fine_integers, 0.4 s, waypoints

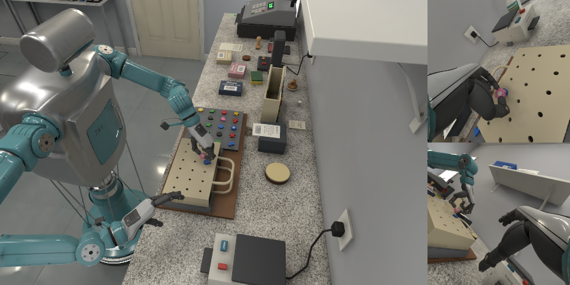R 490 -316 154, 58 51 -63, 45 45 77, 96, tips 15 -12 123, 21 106 124, 4 106 125. L 542 -57 108, 0 0 -100, -88 47 0, 11, tips 17 -28 107, 18 -64 108, 7 -44 66. Base. Camera 688 -697 859, -12 69 -72, 99 17 0
48971,-31596,15399,10033,23459,10932,9600,1503,-1201,12308,2122,10564,12425,404,10634,12532,54159,-5667,10777,16184,-26926,34,1107,1739,-2778,10650,1793,-6399,10803,651,-4372,6631,0,0,0

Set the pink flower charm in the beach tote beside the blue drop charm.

48962,-31610,15394,10028,23458,10948,9600,1500,-1198,12309,2123,10560,12426,403,10630,12534,55661,-10242,9925,15662,-27253,131,765,1704,-2909,10536,1859,-5988,10679,648,-4372,6673,3,6,-1
